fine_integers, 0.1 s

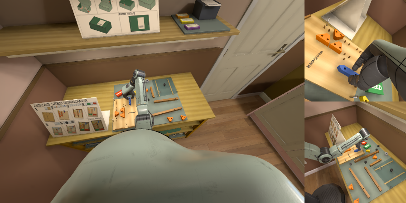R 655 -20 90, -2 -7 -100, 22 97 -7, 6, tips 20 40 148, 21 76 150, 9 54 76, -13 52 68. Base. Head -20 57. Camera 96 -24 830, 52 -19 -84, -34 -94 0
65548,-2009,8973,-3395,-31109,1099,593,1983,3992,14843,2121,7607,14973,856,5382,7596,-1338,5201,6769,0,0,0,-3502,9898

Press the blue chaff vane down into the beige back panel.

65306,-2771,8673,-3382,-31002,1839,1513,1990,3295,14837,2030,8023,14959,806,5318,8336,-1336,4880,7550,2,0,2,-3498,9898
